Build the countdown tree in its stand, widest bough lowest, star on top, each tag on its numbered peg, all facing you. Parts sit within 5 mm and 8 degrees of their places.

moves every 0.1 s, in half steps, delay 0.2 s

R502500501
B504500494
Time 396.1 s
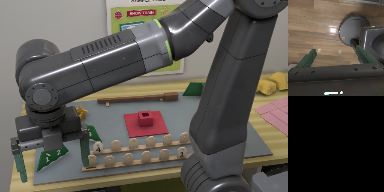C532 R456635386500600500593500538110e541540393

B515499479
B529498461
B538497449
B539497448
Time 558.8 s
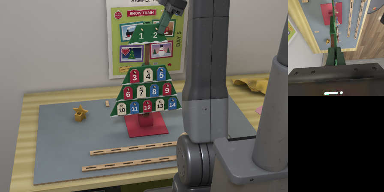C532 R512619530463593492520500402005e531545443

R500548500
R500566500
R500572500
R500558500
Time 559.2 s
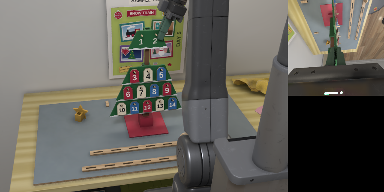C532 R511626530463592492520500402005e531545445

R500540500
R501524498
R499512497
hold
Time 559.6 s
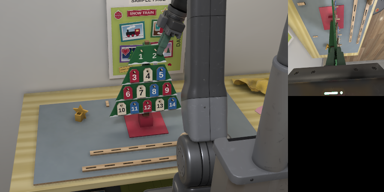C532 R511638531463592492520500402005e530547449

hold
R499500497500500500516
hold
hold
hold
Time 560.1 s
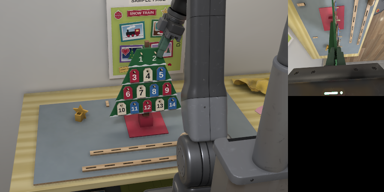C532 R511640531463593493520500402005e530547450

R501500498
hold
hold
hold
R507480499
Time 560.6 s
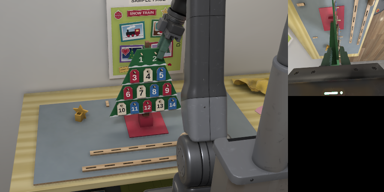C532 R511640531463593492520500402021e530547450

R515462501
R521448499
R521448493
R521464468
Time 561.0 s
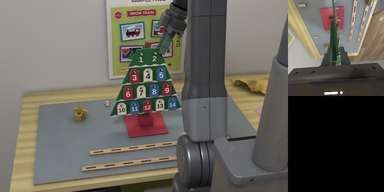C532 R514635531463593492520500402021e531547449

R517486444
R510500436
R507506445
R504506464
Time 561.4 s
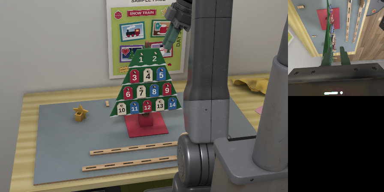C532 R517629523463593493520500402021e533544441

R503504481
R500502491
hold
hold
